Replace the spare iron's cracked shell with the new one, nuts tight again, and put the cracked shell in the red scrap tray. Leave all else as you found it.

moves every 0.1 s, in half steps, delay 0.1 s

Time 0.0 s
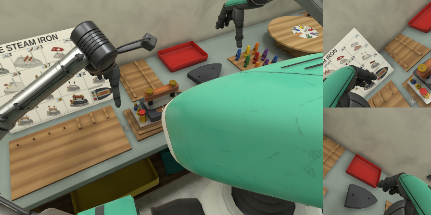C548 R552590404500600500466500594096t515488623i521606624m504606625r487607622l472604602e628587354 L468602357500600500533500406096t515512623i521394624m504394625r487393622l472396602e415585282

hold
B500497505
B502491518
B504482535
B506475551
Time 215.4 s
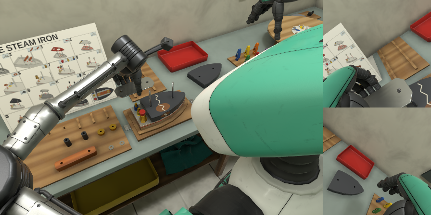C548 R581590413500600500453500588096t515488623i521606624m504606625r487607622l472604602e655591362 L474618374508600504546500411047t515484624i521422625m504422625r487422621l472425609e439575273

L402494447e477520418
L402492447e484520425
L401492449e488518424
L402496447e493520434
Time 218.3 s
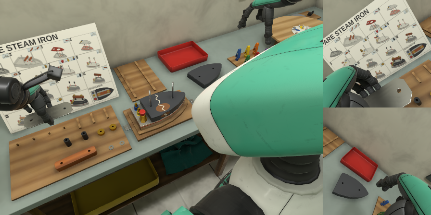C548 R570595410500600500453500588096t515488623i524605624m506606625r490540566l479539560e651591367 L422616347508600504546500411047t515484624i521422625m504422625r487422621l472425609e435585240

R404534471
R404536471
R406536472
R407536470
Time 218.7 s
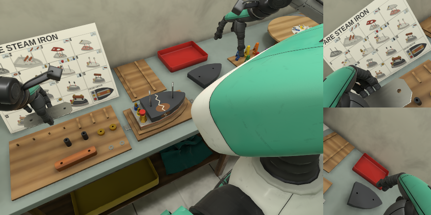C548 R547603403500600500453501588096t515488623i524605624m506606625r490540566l479539560e638591380 L422616347508600504546500411047t515484624i521422625m504422625r487422621l472425609e435585240

R405534469e422502554
R404534471
R404534471
R406536472
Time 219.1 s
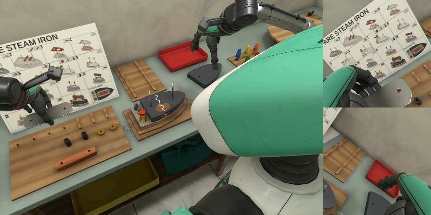C548 R530609398501600500453501588096t515488623i524605624m506606625r490540566l479539560e620592391 L422616347508600504546500411047t515484624i521422625m504422625r487422621l472425609e435585240

R407536470
R409536471
R414538473
R433546479 Lt499482497i499510499r500502500
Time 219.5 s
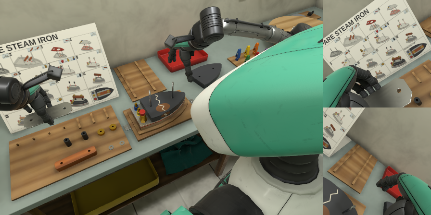C548 R511617392501600499453501588096t515488623i524605624m506606625r490540566l479539560e600595396 L422616347508600504546500411047t515484624i521422625m504422625r487422621l472425609e435585240

R462554487
R487558495501500503500e498518499
R500554500
R503538499
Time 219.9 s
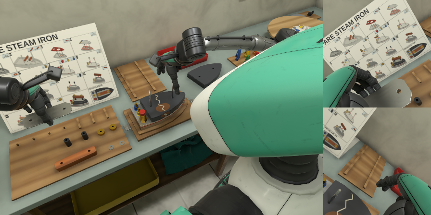C548 R506628390500600500453500588096t515488623i524605624m506606625r490540566l479539560e597599396 L422616347508600504546500411047t514484624i521422625m504422625r487421622l472425609e435585240

R501518498
hold
hold
R502500501
R504508501
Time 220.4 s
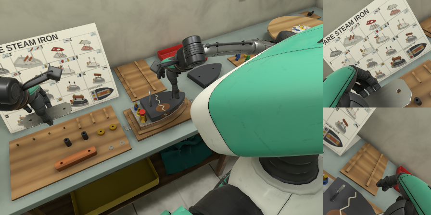C548 R506631390500600500453500588096t515488623i524605624m506606625r490540566l479539560e597600396 L422616347508600504546500411047t514484624i521422625m504422625r487421622l472425609e435585240

R508524503
R508542501 Lt501482497m501505499
R506554500
R504558501
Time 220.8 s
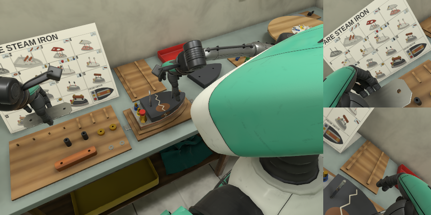C548 R507639391500600500453500589096t515488623i524605624m506606625r490540566l479539560e600603395 L422616347508600504546500411047t514484624i521422625m505422625r487421622l472425609e435585240

R500554500
R500544500
R501530498
R502516501e503500499
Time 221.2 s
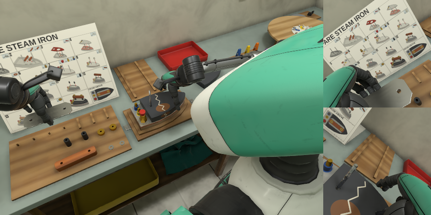C548 R507648391500600500454500589096t515488623i524605624m506606625r490540566l479539560e601607395 L422616347508600504546500411047t514484624i521422625m505422625r487421622l472425609e435585240

R500508500
R500500500
Lt502482497m500505499
Rt500505501i500491501m500494500 L500498500
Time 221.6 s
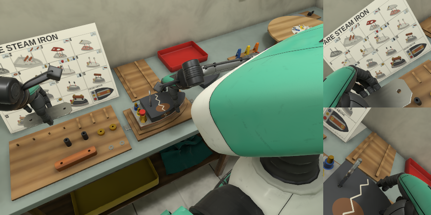C548 R507649391500600500453500589096t515488623i524605624m506606625r490540566l479539560e601607395 L422616347508600504546500411047t514484624i521422625m505422625r487421622l472425609e435585240

Rt500511501i500486501m500489500
Rt500511501i500486500m500488500
Rt500513500i500502500m500488500
Rt500500501m500488500
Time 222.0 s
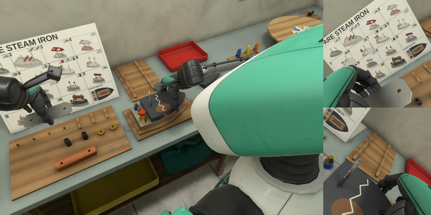C548 R507649391500600500454500589084t515497624i524597625m506595625r490540566l479539560e601607395 L422616347508600504546499411047t515484624i521422625m505422625r487422622l472425609e435585240

Rt500499500m500492500
Rt500518501i499486501r500501498l500500499
Rt502538498i499478501m500486499r500500497l500500497
Rt503550493i499473500m500479497r500500497l501500497
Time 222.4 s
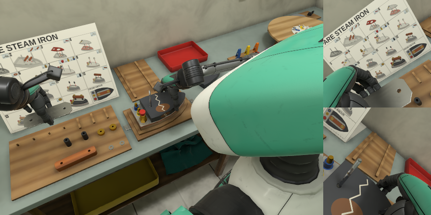C548 R507649391500600500454500589079t515499625i524596625m506592626r490540565l478539558e601607395 L422616347508600504546500411047t515484624i521422625m505422625r487422622l472425609e435585240

Rt503548493i499475500m500478496r500500497
Rr500500497l501501498
Rt504546493r500500497l501500498
Rr500500497l500500498
Rr500500497l500500498
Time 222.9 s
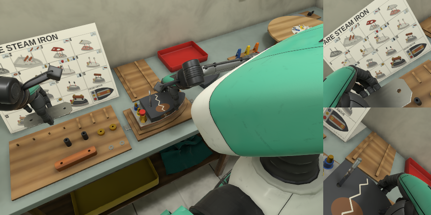C548 R507649391500600500454500589078t514501625i524596625m506592625r490540560l479540554e601607395 L422616347508600504546500411047t515484624i521422625m505422625r487422622l472425609e435585240

hold
R501488498r500501498l500501498
R501470498
R498452499
R499444497i498474500r500501498l500501499
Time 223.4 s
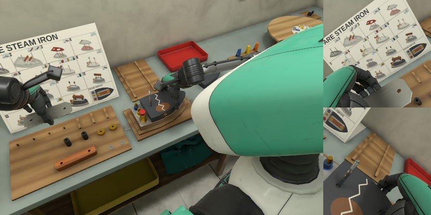C548 R507644391500600500454500589078t514501625i524596625m506592625r490541558l479541552e600605395 L422616347508600504546500411047t515484624i521422625m505422625r487422622l472425609e435585240

R499444497
R499444497
R498444499i499474500r499502499l500501499e492474504
R500444500
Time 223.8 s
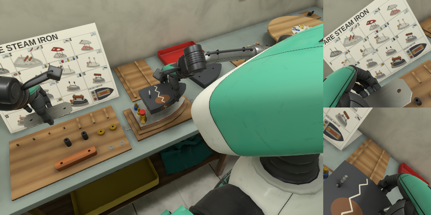C548 R507635391500600500453500589078t514501625i523596625m506592625r490541556l478542551e599601396 L422616347508600504546500411047t515484624i521422625m505422625r487422622l472425609e435585240

R501442498
R501442498
R502446507
R505452521
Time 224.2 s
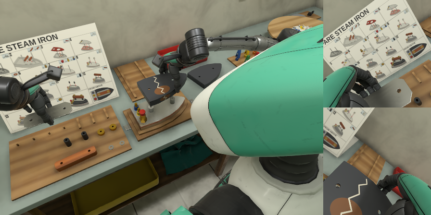C548 R507622391500600500453500588078t515501625i524596625m507591625r490543556l478542551e597597396 L422616347508600504546500411047t515484624i521422625m505422625r487422622l472425609e435585240

R511464548
R519482579
R526494602e544498494
R529498612e542498494
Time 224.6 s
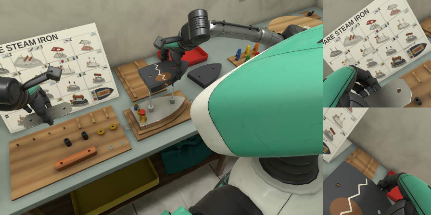C548 R510618403500600500453500588078t515501625i524596625m507591625r490543556l478542551e603596395 L422616347508600504546500411047t515484624i521422625m505422625r487422622l472425609e435585240

R529498612e532500494
R529500612500502500500e523502495
R527500611
R527500611
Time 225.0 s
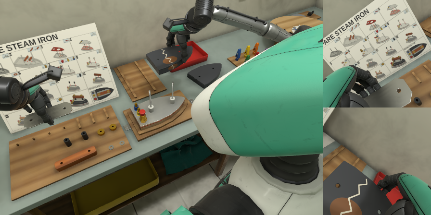C548 R516618429500600499454501589078t515501625i524596625m507591625r490543556l478542551e608595395 L422616347508600504546500411047t515484624i521422625m505422625r487422622l472425609e435584240

R527504611
R527512611
R527526607
R526540602
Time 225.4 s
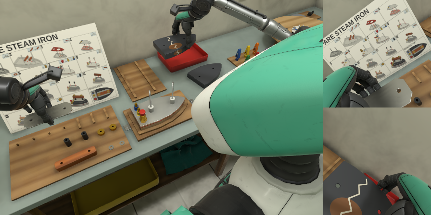C548 R521620449500600499454501589078t515501625i524596625m507591625r490543556l478542551e606597395 L422616347508600504546500411047t515484624i521422625m505422625r487422622l472425609e435585240

R525548600
R523552599e471508505
R519554587e467508503
R517554567e469512504
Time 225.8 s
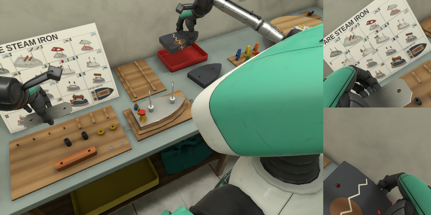C548 R526630470500600499454501589078t515501625i524596625m507591625r490543556l478542551e600599396 L422616347508600504546500411047t515484624i521422625m505422625r487422622l472425609e435585240

R511554542e480514502
R505552521
R500550506503500499500
R500548500
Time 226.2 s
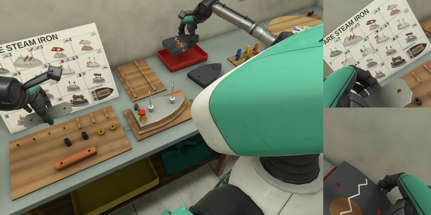C548 R528641478500600499454500589078t515501625i524596625m507591625r490543556l478542551e597602396 L422616347508600504546500411047t515484624i521422625m505422625r487422622l472425609e435585240

R500534500t505545493m499478497
R500516500
hold
hold
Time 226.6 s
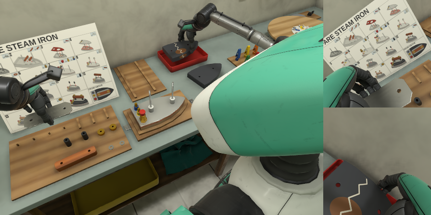C548 R528647479500600500454500589078t517501625i523596625m506591625r490543556l478542551e597604395 L422616347508600504546500411047t515484624i521422625m505422625r487422622l472425609e435585240

hold
hold
Rt502545493
R501496498
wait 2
Rt501545493i500474500
hold
R503500499
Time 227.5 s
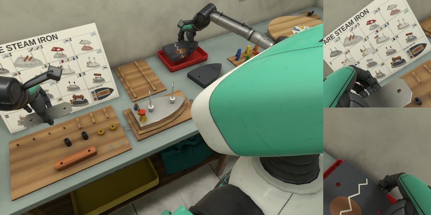C548 R528647478501600500454500589078t516501625i524596625m506591625r490543556l478542551e598604395 L422616347508600504546500411047t515484624i521422625m505422625r487422622l472425609e435585240

R501510504499500502500
R499522508
R499532508
R501536504
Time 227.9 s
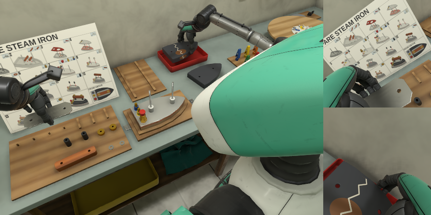C548 R527650479500600500454500589078t515501625i524596625m506591625r490543556l478542551e596606395 L422616347508600504546500411047t515484624i521422625m505422625r487422622l472425609e435585240

R500536500
R501530498
R503520499
R500512500
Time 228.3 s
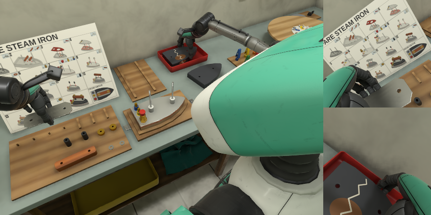C548 R528657480500600500454500589077t515501625i524596625m506591625r490543556l478542551e596608395 L422616347508600504546500411047t515484624i521422625m505422625r487422622l472425609e435585240

R500508500
R501508498
hold
hold
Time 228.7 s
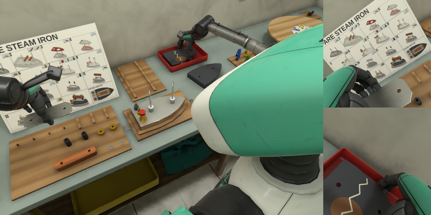C548 R527659480499600500454500589077t514501625i524596625m506591625r490543556l478542551e595609395 L422616347508600504546500411047t515484624i521422625m505422625r487422622l472425609e435585240

R502504501t502523500i499487501m499489499
Rt500499500i500499500m500499500
Ri500501500m500501500
Rt500499500i500502500m500502500
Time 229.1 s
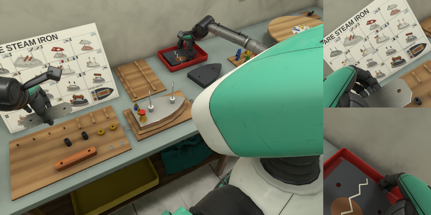C548 R527659480500600500454500589081t514498624i524597625m506592625r490543556l478542551e595609395 L422616347508600504546500411047t515484624i521422625m505422625r487422622l472425609e435585240

Rt500499500i500502500m500502500
R501498498t500499500i500502500m500503500 Lt500482497i501510499m499505499
Rt500493499i500507499m500510500r500499504l501498502
Rt501492499m500511500l500499502
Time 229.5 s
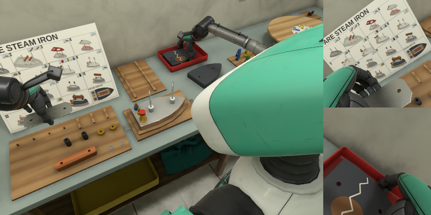C548 R528660480500600500454500589092t514494624i525603624m506600626r490542558l478541552e596609395 L422616347508600504546500411047t515484624i522422626m504422625r487421622l472425609e435585240

Ri499503500m500508500r500498507l500499504
Rr500500504l500499503
Rr500501503l501498505
Rr500500502l501499504
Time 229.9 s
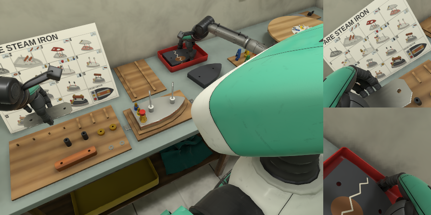C548 R528660480500600500454500589096t515489623i524605625m506605626r490542563l478539557e596609395 L422616347508600504546500411047t515484624i522422626m504422625r487421622l472425609e435585240

Rr500500502l501499503
hold
Rr500499501l500500501
Rr500499501l500500501
hold
Rr500499501
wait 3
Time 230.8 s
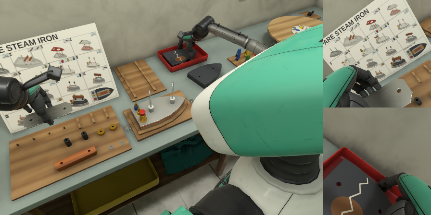C548 R528660480500600500454500589096t515489623i524604625m506605626r490540566l478539560e596609395 L422616347508600504546500411047t515484624i522422626m504422625r487421622l472425609e435585240

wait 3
R500478500
R501454498
R510434491500498500500
R520432477500494500500
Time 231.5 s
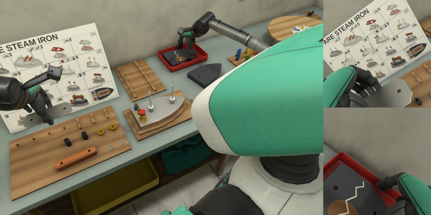C548 R528652479500600500454500589096t515489623i524604625m506605626r490540566l478539560e597606395 L422616347508600504546500411047t515484624i522422626m504422625r487421622l472425609e435585240

R540448457500492500500e577480493
R558472437500488500500
R568490424498486499500t500499500i500501500m500501500
R570492420498484499500
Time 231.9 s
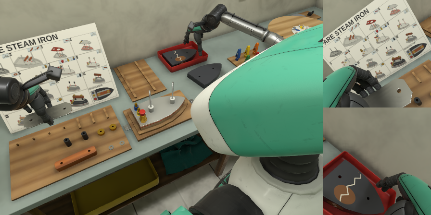C548 R538645468500600501447499585096t515489623i524605625m506605626r490540566l478539560e616604392 L422616347508600504546500411047t515484624i522422626m504422625r487421622l472425609e435585240

R569494422498484499500
R567494424497486501500
R560506430497488501500m500501500
R549516443498488499500i500502499
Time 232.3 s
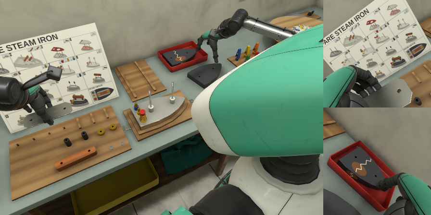C548 R552644452499600501439499580096t515488623i524604625m506606626r490540566l478539560e635600382 L422616347508600504546500411047t515484624i522422626m504422625r487421622l472425609e435585240

R531532466
R513538487
R503530497
hold
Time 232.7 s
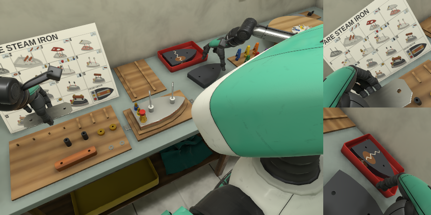C548 R556651448500600500437500578096t515488623i523602626m506606626r490540566l478539560e640599379 L422616347508600504546500411047t515484624i522422626m504422625r487421622l472425609e435585240

hold
R500498500
R500500500
R497514501500498500500
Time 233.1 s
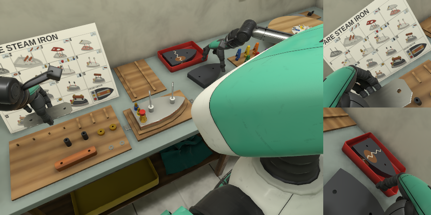C548 R556651448500600500437500578096t515488623i523602626m506606626r490540566l478539560e640599379 L422616347508600504546500411047t515484624i522422626m504422625r487421622l472425609e435585240

R497528501
R497534501
R502532501
R502526501 Lt501482497i499510499m501505499
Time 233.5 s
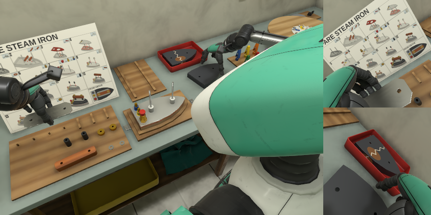C548 R555657448500600500436500577096t515488623i523602626m506606626r490540566l478539560e639600379 L422616347508600504546500411047t515484624i522422626m504422625r487421622l472425609e435585240

R501518498
R501510498
hold
Ri501505499
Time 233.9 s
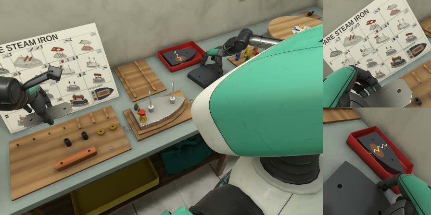C548 R555660448500600500436500577096t515488623i523602625m506606626r490540566l478539560e639601380 L422616347508600504546500411047t515484624i521422626m504422625r487422622l472425609e435585240

Rt500502501i501503499m500497500
Rt500508502i500501500m500492500
Rt500512501m500489499
Rt500513501m500489500
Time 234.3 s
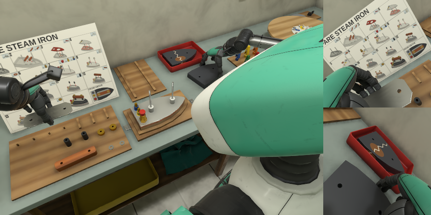C548 R555660448500600500436500577092t515494625i524604625m506599625r490540566l478539560e639601379 L422616347508600504546500411047t515484624i521422626m505422625r487422622l472425609e435585240

Rt500507500i500501500m500488500
Rt500497500i500499500m500499500
Rt500511503i500492503m500492500r500500499l501500499
Rt501529502i499483504m500485499r500500497l501500497
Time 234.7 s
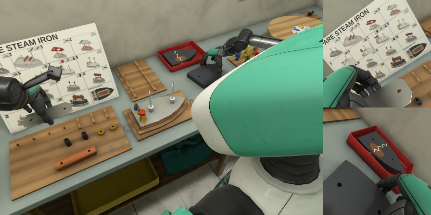C548 R555660448500600500436500577085t515497625i523602625m506593625r490540566l479539559e639600379 L422616347508600504546500411047t515484624i521422626m505422625r487422622l472425609e435585240

Rt502544499i499478504m500479498
Rr500500497l501500497
Rt503541497i499479502m499479496r500500497l501500497
hold
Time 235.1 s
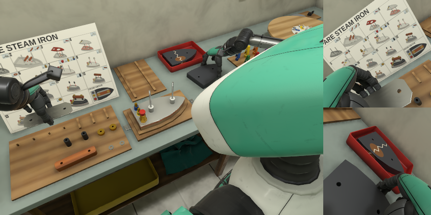C548 R555659448500600500436500577079t514501626i523599626m507592626r490540562l479539556e639600379 L422616347508600504546500411047t515484624i521422626m505422625r487422622l472425609e435585240

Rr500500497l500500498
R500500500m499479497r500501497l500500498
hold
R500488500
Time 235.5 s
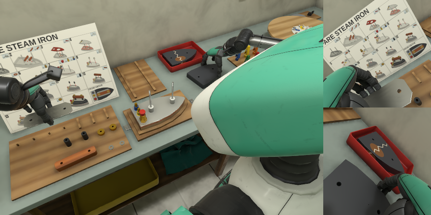C548 R555660448500600500436500577078t515501626i523597626m506591625r490540558l479539553e639601379 L422616347508600504546500411047t515484624i521422626m505422625r487422622l472425609e435585240

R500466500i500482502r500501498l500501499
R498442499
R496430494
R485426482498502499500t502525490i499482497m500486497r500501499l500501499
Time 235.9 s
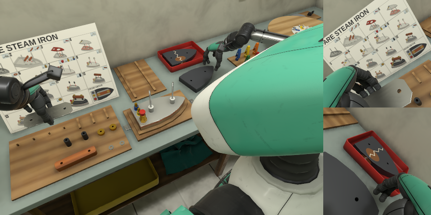C548 R555648448500600500436500577021t517539624i523580628m505571622r490541557l479540552e639599379 L422616347508600504546500411047t515484624i521422626m505422625r487422622l472425609e435585240

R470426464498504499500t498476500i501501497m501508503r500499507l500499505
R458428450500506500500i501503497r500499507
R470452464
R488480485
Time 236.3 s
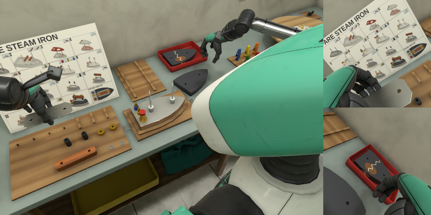C548 R549637440500600500439500579048t515516624i523580625m506579625r490540563l478539557e638598380 L422616347508600504546500411047t515484624i521422626m505422625r487422622l472425609e435585240

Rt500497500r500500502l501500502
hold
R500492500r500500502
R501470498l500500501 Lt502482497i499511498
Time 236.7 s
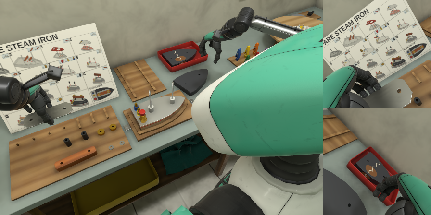C548 R548636440500600500439500579052t515513624i523580625m506580626r490540565l479539559e638598381 L422616347508600504546500411047t515484624i521422626m505422625r487422622l472425609e435585240

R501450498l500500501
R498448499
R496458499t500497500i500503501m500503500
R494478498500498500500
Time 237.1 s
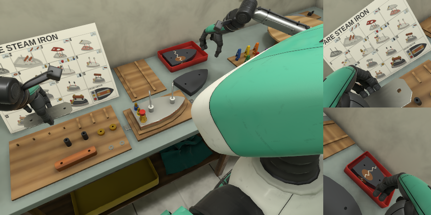C548 R548626440500600500438500579054t515512624i523582626m506581626r490540566l479539559e636597382 L422616347508600504546500411047t516484625i520422626m504422625r487422622l472425609e435585240

R492496497t500497500i500503500m500504500
R492508497500498500500t500497500i500503500m500504500
R492514497500498500500t500497500i500503500
R492520497500498500500t500495500i500505500m500504500
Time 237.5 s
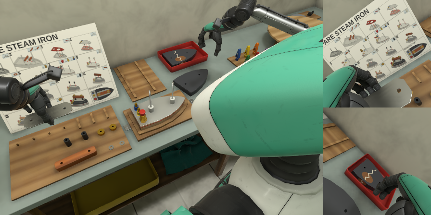C548 R546627440500600500437500578061t515509624i523585626m506585626r490540566l479539559e635598382 L422616347508600504546500411047t516484625i520422626m504422625r487422622l472425609e435585240

R491522497500498500500i500503500
R491524497500498500500t500494500i500505500m500505500
R491524497500498500500t500496500
R489524496500496500500t500495500i500506500m500506500
